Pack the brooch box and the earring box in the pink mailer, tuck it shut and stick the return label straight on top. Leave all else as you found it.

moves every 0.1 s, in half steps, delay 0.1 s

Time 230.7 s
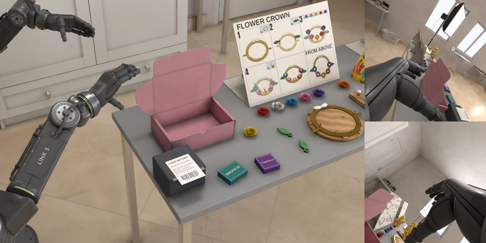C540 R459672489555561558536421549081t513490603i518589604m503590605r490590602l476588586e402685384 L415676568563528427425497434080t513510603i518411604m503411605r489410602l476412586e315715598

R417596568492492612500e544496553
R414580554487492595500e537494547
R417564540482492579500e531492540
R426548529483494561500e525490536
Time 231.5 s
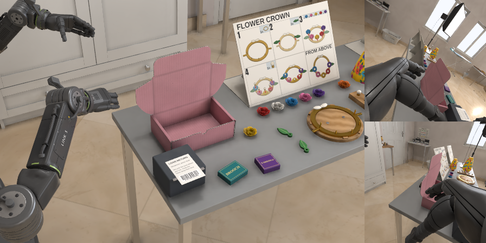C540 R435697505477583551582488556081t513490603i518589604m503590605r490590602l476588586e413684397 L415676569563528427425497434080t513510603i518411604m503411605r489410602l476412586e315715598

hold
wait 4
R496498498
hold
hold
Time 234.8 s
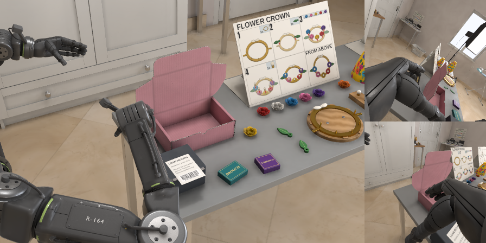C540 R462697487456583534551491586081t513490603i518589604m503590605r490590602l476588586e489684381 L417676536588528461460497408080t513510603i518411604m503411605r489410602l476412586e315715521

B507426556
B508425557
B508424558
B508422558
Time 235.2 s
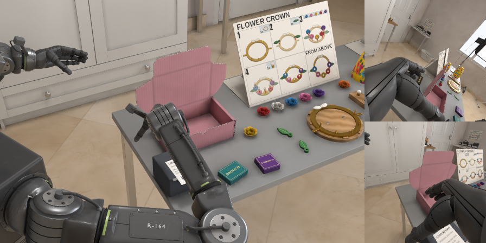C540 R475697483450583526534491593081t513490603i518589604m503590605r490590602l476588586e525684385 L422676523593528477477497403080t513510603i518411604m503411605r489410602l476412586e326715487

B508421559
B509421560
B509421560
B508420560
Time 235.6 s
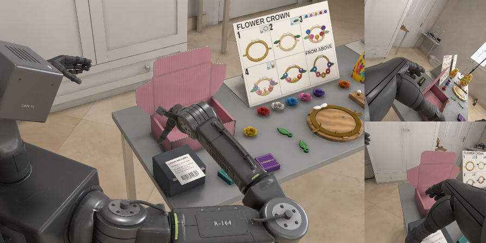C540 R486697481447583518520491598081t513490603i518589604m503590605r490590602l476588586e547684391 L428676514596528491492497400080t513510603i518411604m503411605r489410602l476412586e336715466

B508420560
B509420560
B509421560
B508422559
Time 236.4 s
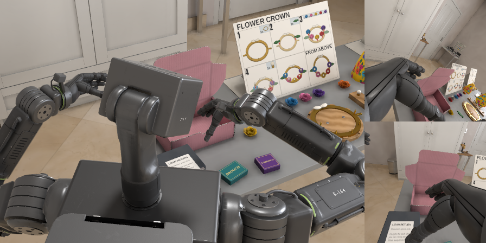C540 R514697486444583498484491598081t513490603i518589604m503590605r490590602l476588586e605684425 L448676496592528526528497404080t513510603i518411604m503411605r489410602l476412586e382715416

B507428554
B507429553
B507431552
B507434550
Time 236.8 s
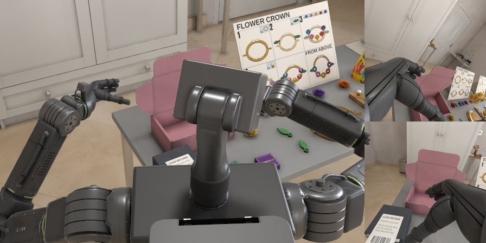C540 R525697491445583490469491595081t513490603i518589604m503590605r490590602l476588586e625684444 L459676490587528540543497410080t513510603i518411604m503411605r489410602l476412586e405715401

B506436548
B506438546
B505441545
B505444542
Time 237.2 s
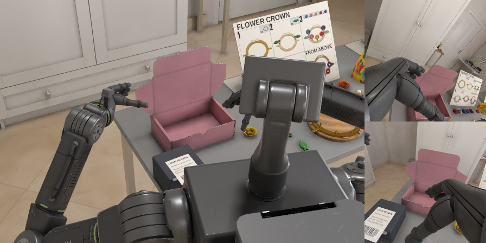C540 R533697496447583483458491590081t513490603i518589604m503590605r490590602l476588586e636684459 L467676487582528550553497415080t513510603i518411604m503411605r489410602l476412586e422715394

B505447540
B505450537
B504454535
B503457533
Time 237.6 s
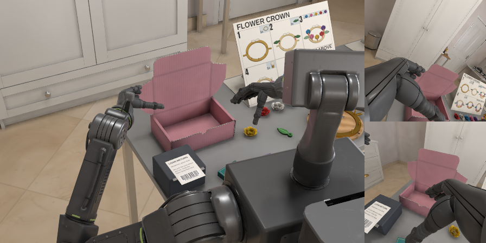C540 R541697502449583476446491584081t513490603i518589604m503590605r490590602l476588586e648684481 L477676485574528561564497423080t513510603i518411604m503411605r489410602l476412586e446715386

B503460530
B503463527
B502468524
B502472522
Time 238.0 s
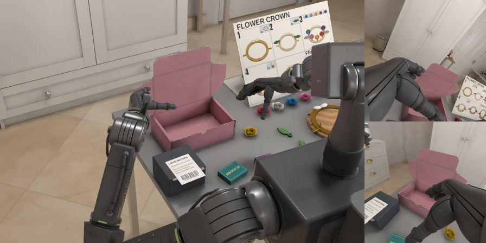C540 R545697506451583472440491580081t513490603i518589604m503590605r490590602l476588586e653684491 L482676484570528566569497428080t513510603i518411604m503411605r489410602l476412586e457715384

B502475519
B502479516
B501483513
B500487510
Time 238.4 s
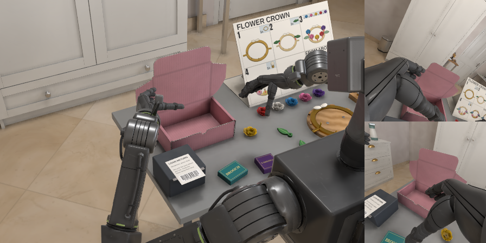C540 R548697510453583469435491576081t513490603i518589604m503590605r490590602l476588586e657684502 L487676484565528570574497432080t513510603i518411604m503411605r489410602l476412586e468715382

B500491507
B500495503
hold
hold
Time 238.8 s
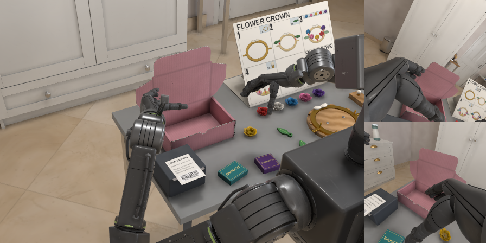C540 R549697511453583469434491575081t513490603i518589604m503590605r490590602l476588586e658684504 L488676484564528571575497434080t513510603i518411604m503411605r489410602l476412586e471715382

hold
hold
hold
R498510494
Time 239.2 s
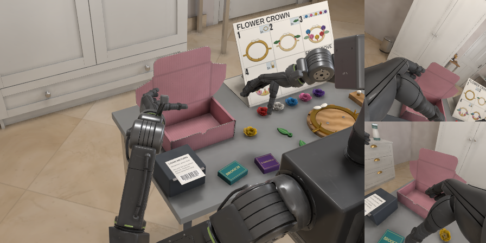C540 R549697511453583469434491575081t513490603i518589604m503590605r490590602l476588586e658684504 L488676484564528571575497434080t513510603i518411604m503411605r489410602l476412586e471715382

R493524487
R484548475
R478570466
R473586460
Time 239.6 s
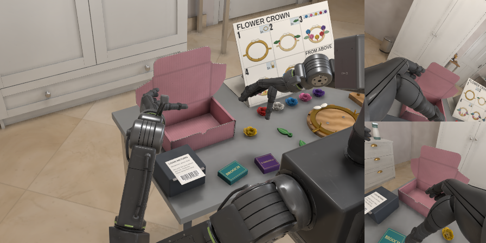C540 R547702509454583469434491575081t513490603i518589604m503590605r490590602l476588586e657685504 L488676484564528571575497434080t513510603i518411604m503411605r489410602l476412586e471715382

R469594456
R469598454500502500500
R467598453
R469596454
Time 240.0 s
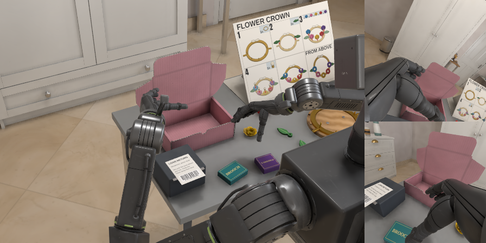C540 R542717502454583469434492575081t513490603i518589604m503590605r490590602l476588586e653694503 L488676484564528571575497434080t513510603i518411604m503411605r489410602l476412586e471715382

R471590456
R477574464e477546486
R484554473
R491530483
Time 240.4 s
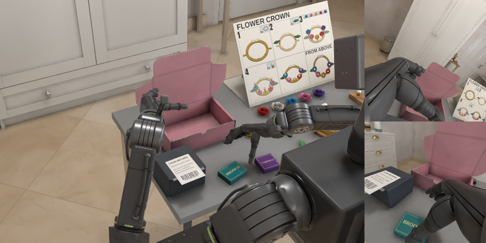C540 R537732495453583469435491575081t513490603i518589604m503590605r490590602l476588586e648704500 L488676484564528571575497434080t513510603i518411604m503411605r489410602l476412586e471715382

hold
hold
hold
hold
R500510498t500505501i500495501m500494500r500494500l500496502
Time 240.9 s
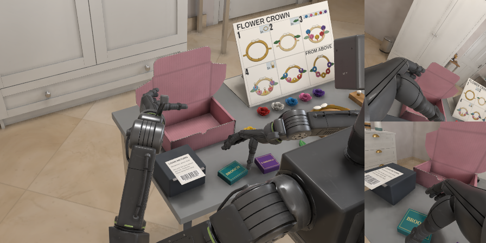C540 R536734494453583469435492575081t513490603i518589604m503590605r490590602l476588586e647707500 L488676484564528571575497434080t513510603i518411604m503411605r489410602l476412586e471715382

R498522498t500510501i500490501m500489500r500489500l500492504
R494538496t500507502i500496501m500497500r500494500l500496502
R492548493t500502500i500499500m500499500r500499500l500502499
R490552493t500503500i500497500m500497500r500498500l500501500
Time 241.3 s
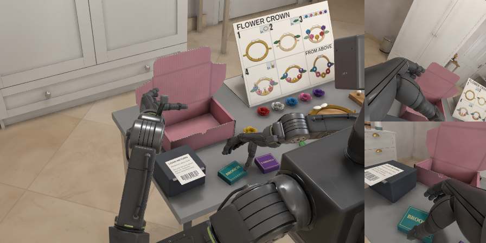C540 R535738494453583469435492575073t513497605i518582606m503583605r490582602l476582589e647708499 L488676484564528571575497434080t513510603i518411604m503411605r489410602l476412586e471715382

R493550491t500506500m500496500l500497502
R494540494t500500499i500499500m500499500r500498500l500501500
R496530494t500501500i500499500m500499500r500499500l500498501
Rt500508500i500496500m500497500l500498501
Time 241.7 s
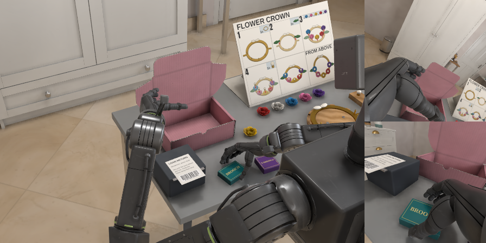C540 R534747493453583469435492575068t513500605i518580606m503581605r490580602l476583588e645713496 L488676484564528571575497434080t513510603i518411604m503411605r489410602l476412586e471715382

Rt500503500i500499500m500499500
Rt500499500m500499500
hold
hold
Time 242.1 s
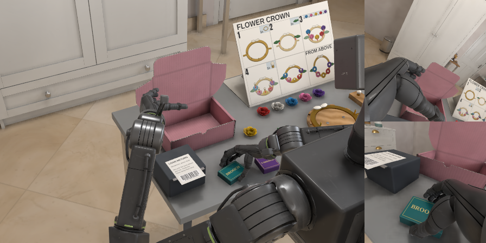C540 R534748493453583469435491575065t513501605i518578606m503579605r490580602l476580590e645714496 L488676484564528571575497434080t513510603i518411604m503411605r489410602l476412586e471715382

hold
Rt500505500i500496500m500495500r500494500l501495502
Rt500510500i500490500m500489500r500489500l501490502
Rt500510500i500489500m500488500r500488500l500489502
Rt500510500i500490500m500488500r500488500l500488500
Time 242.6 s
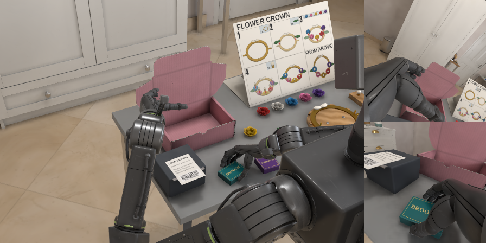C540 R534748493453583469435491575052t513506605i518571606m503571605r490570602l477571592e645714496 L488676484564528571575497434080t513510603i518411604m503411605r489410602l476412586e471715382

Rt500502500i500501500m500501500r500497500l500498500
Rt500510499i500499499m500501499
Rt500519498i500496499m500500499
Rt500520498i500493500m500496499
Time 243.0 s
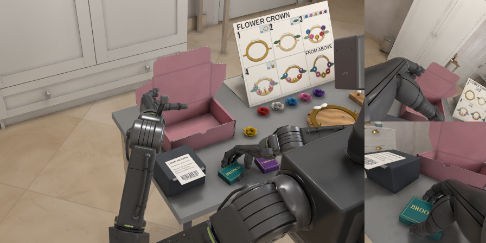C540 R534748493453583469435491575052t514507605i518571605m503571605r489569602l477569592e645714496 L488676484564528571575497434080t513510603i518411604m503411605r489410602l476412586e471715382

R502494500t499519497i500489499m500492499
R502486500m500491499
R500472500
R498454504i499494500r501497499l500499500
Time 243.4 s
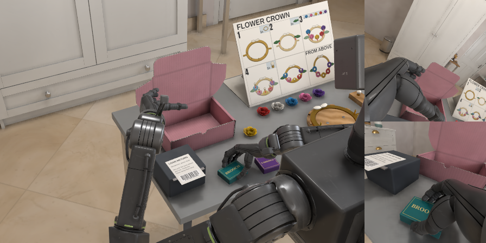C540 R534747493453583469435491575047t514509604i518567605m503571605r489570602l477570592e645713496 L488676484564528571575497434080t513510603i518411604m503411605r489410602l476412586e471715382

R487438513502504502500i499495500e482474521
R474426528502508502500
R455422543504510502500
R440424558504512502500
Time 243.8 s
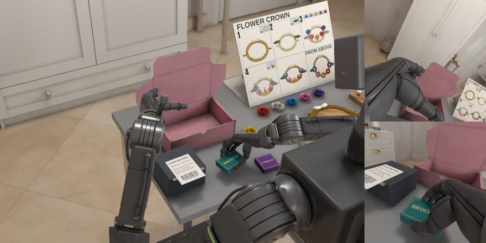C540 R530735497452583471437490577047t514509604i518567605m502571606r490570602l477569592e641709500 L488676484564528571575497434080t513510603i518411604m503411605r489410602l476412586e471715381

R429432569504512500500t497518498r500497500l500499500
R420442576502514500500
R416452580502514500500e410470519
R412462582502512502500e407470515
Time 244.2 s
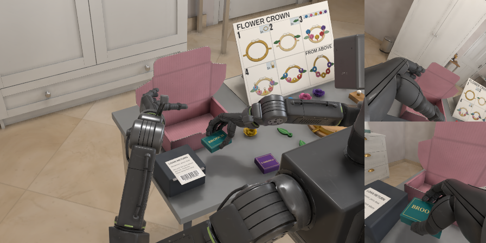C540 R517726509450583476443489581047t513509605i518567605m502571606r489570602l477569592e628705504 L488676484564528571575497434080t513510603i518411604m503411605r489410602l476412586e471715381

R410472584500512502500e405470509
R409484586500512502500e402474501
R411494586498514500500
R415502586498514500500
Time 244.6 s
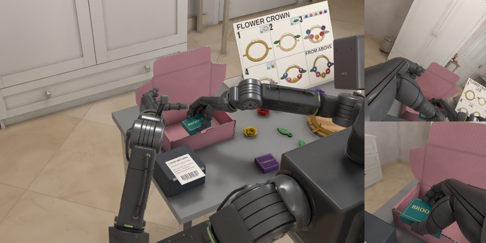C540 R504722521449583478447490584047t513509605i518567605m502571606r489570602l477569592e616701505 L488676484564528571575497434080t513510603i518411604m503411605r489410602l476412586e471715382

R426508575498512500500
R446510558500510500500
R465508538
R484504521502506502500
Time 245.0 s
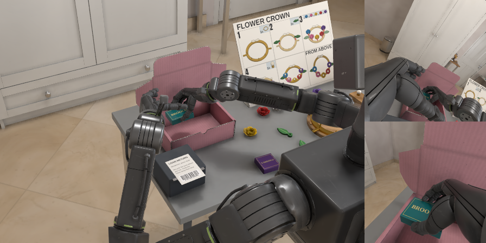C540 R492724533448583479452492587047t513509605i518567605m502571606r489570602l477569592e601697503 L488676484564528571575497434080t513510603i518411604m503411605r489410602l476412586e471715382

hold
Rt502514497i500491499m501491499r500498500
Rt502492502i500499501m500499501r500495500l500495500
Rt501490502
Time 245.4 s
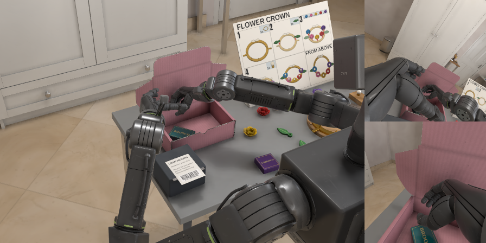C540 R491724535447582480454491588019t512528602i517558605m504560604r490566602l477567592e598697502 L488676484564528571575497434080t513510603i518411604m503411605r489410602l476412586e471715382

Ri500503501
hold
R506496498t500496500i500503499m500503500r500502500l500502500 L508498501
R520492501t500491500i500508500m500508500r500508500l500508500 L520500505496504504500
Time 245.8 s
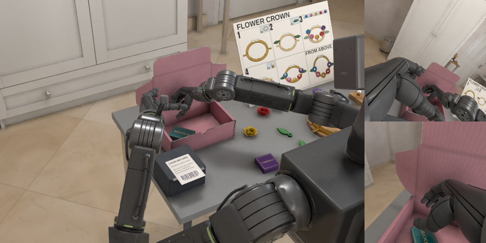C540 R491724535447582481454491588032t512517604i517561606m503562605r490562602l477564592e598697502 L488676484564528571575497434080t513510603i518411604m503411605r489410602l476412586e471715381

R540486503498500502500t500486500i500514500m500513500r500513500l500511500 L541504515489508507500
R570478509496500502500t500483500i500517500m500516500r500516500l500513498 L570512529481514513500
R595470515494500502500t500482500i500515500m500518500r500515500l500512496 L597520539475518516500e484472579
R615466522494500502500t500484499i500514499m500515500r500513500l500510495 L615528547470522520500e478454587
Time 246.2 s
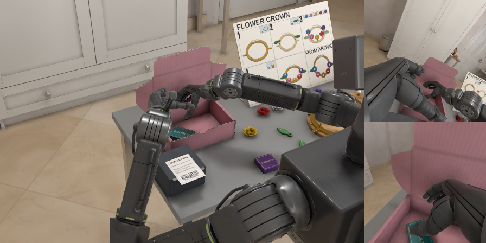C540 R497722536446582480454491588063t512502605i517578606m503577606r490577602l477577591e603697504 L495677487566535566572496430080t513510603i518411604m503411605r489410602l476412586e470713386

R622460525494500502500i500509498 L623538549470526524500e475436588
R624460529494498502500i500505499r500506500l499506497 L621550547470526526500e478428587
R624458531492498503500l499506497 L617560543472526528500e486430587
R626458533492498503500 L613572538474524530500e494436586
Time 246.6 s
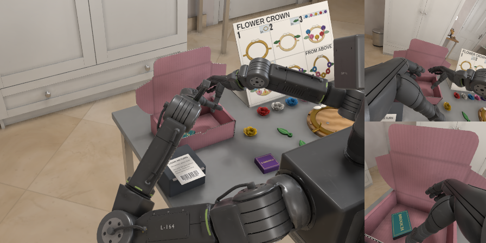C540 R516716540445581478455494589081t512490603i517589604m503589606r490589602l477584588e621697507 L514685494569553549562492422080t513510603i518411604m503411605r489410602l476412586e466705400

R626458535492498503500r500501500 L608580534478522530500e506448585
R626458535492498501500 L604588530482520531500e514458581
R624458535492498501500 L600596525486520529500e526480578
R620458533492498501500 L597602519490518529500e539504573
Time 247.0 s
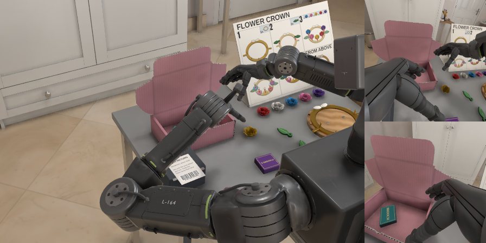C540 R537709546444579474454497589081t512489603i517589604m503589605r489590602l477588586e639693508 L532698500563570534553492416080t513510603i518411604m503411605r489410602l476412586e466696414

R608462528492498501500 L593606515494516530500
R587468522494500502500 L589608511498514530500
R561478515496500502500 L588610506502514530500
R534488506 L584608502506512529500
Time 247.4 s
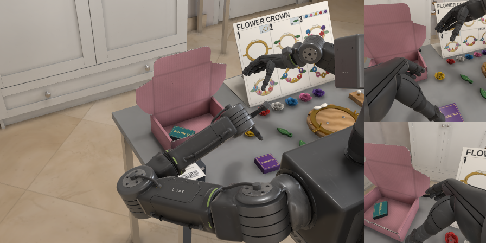C540 R555703550443577471454500589081t512489603i517589604m503589605r489590602l477588586e653689505 L548719502552582525546499411080t513510603i518411604m503410605r489410602l476412586e476701427

L576600500508510525500e557546536
L560580498507506521500e548540526
R500498498 L542556497505504514500e535526519
L522530498
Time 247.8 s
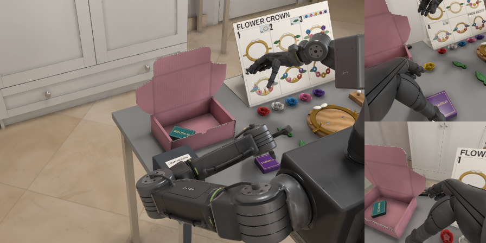C540 R557703551443577470454500589081t512489603i517589604m503589605r489590602l477588586e655689504 L559733503542587526541507409080t513510603i518411604m503410605r489410602l476412586e485708432

L510512497
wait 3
R500498498
hold
L498498496
hold
hold
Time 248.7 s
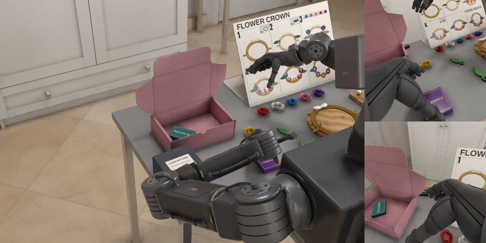C540 R557702551443577470454500589081t512489603i517589604m503589605r489590602l477588586e655689504 L560735502541587526541508409080t513510603i518411604m503410605r489410602l476412586e486709432

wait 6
Lm500501500r500501500
L500508498500502500500t500496501i500505501m500505500r500505500l500503502
L502520500
L506538500500504500500i500505501m500505500r500505500l500503502
L508550503t500494500i500505500m500505500r500505500l500504502
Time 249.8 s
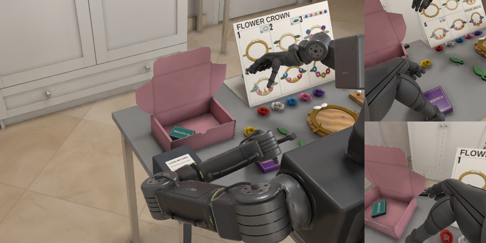C540 R557702551443577470454500589081t512489603i517589604m503589605r489590602l477588586e655689504 L560736502541587526540508409080t513508604i518415605m503414605r490414602l476414587e486709432

L508554503t500496501i500502500m500501500l500504502
L508552503t500490501i500504500m500502500r500503500
L506540500t500499500i500499500e508514495
L504528500t500493500i500504500m500503500
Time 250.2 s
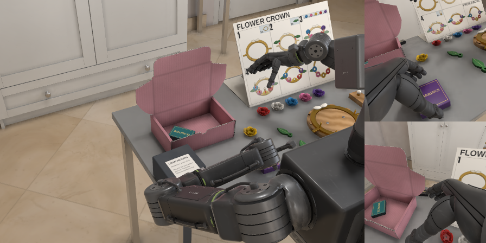C540 R557702551443577470454500589081t512489603i517589604m503589605r489590602l477588586e655689504 L562744503542587525539508408071t513502605i518419605m503417605r490419602l476418589e488713430

Lt500503499i500500499m500502500
L500506498t500496500i500503500m500502500
Lt500504499i500498500m500501500
Lm500499500
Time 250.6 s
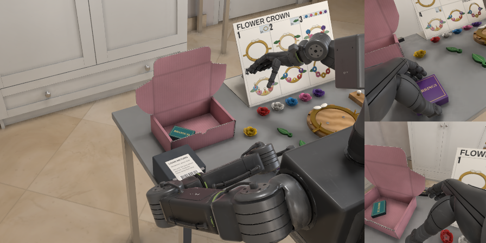C540 R557702551443577470454500589081t512489603i517589604m503589605r489590602l477588586e655689504 L562748504541587525539508408065t513499605i518421605m503420605r490419602l476419589e489714430

Lm500499500
hold
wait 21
Lt500492500i500506500m500506500r500506500l500504502
Lt500487500i500511500m500511500r500511500l500509502
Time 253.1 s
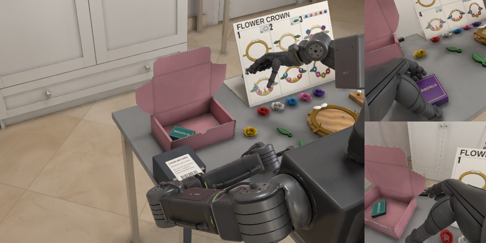C540 R557702551443577470454500589081t512489603i517589604m503589605r489590602l477588586e655689504 L562748503541587526539508408069t513501604i518420605m503420605r490419602l476419589e489714430

Lt500486500i500512500m500512500r500512500l501510502
Lt500489500i500512500m500512500r500512500l500507501
Lt500493500i500502500m500499500r500501500l500502500
Lt500484499i500503500m500499499
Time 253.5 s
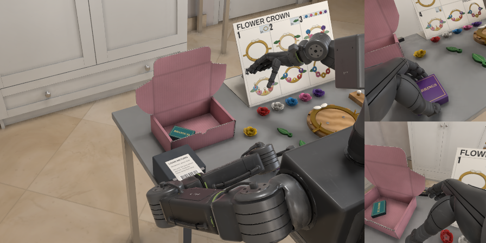C540 R557702551443577470454500589081t512489603i517589604m503589605r489590602l477588586e655689504 L562748503541587526539508408054t513496604i518429606m503430606r490430602l477429592e489714430

Lt500476498i500505500m500500499r500501500
Lt500479498i500508500m500503499r500502500
L498494498i500511500m500506500r500502500l500502500
L498486498
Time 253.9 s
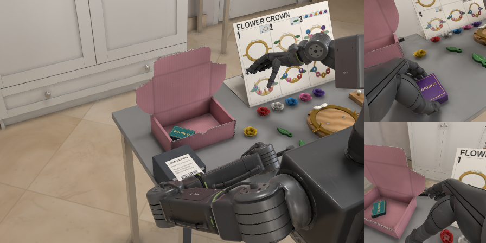C540 R557702551443577470454500589081t512489603i517589604m503589605r489590602l477588586e655689504 L562748503541587526539508408053t513492605i518426605m503426605r489427602l477429592e489714430

L498470500
L496452504m500506499l501500500
L485438513502500500500
L470430526e481456519
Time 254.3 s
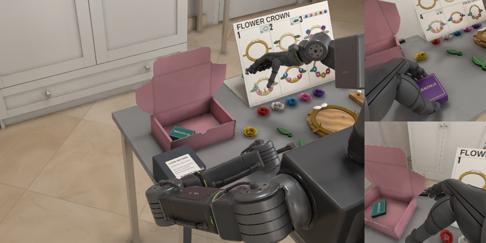C540 R557702551443577470454500589081t512489603i517589604m503589605r489590602l477588586e655689504 L562745504541587526539508408053t513492605i518427606m503427605r489427602l476431592e488713431

L451426543502498500500e475448518
L435428559502496502500e473442518
L425432571e475444514
L418440578502494502500e481448515
